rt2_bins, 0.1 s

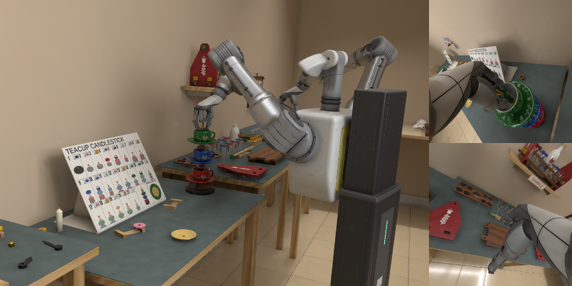R 502 -487 331, 0 0 -100, 100 0 0, 104, tips 9 -10 133, 25 112 135, 7 113 135, -11 113 131. L 643 -33 284, 0 0 -100, -36 -93 0, 19, tips 15 -32 135, 26 -68 137, 7 -68 136, -11 -44 71. Base. Camera -585 1363 570, 63 -76 -19, -76 -65 5

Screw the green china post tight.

0 128 128 128 128 128 128 0 128 128 128 128 128 128 128 128 128 128 128 128 128 128 128 127 128 92 248 129 119 125 127 133 126 128 132 126 128 128 127 128 128 128
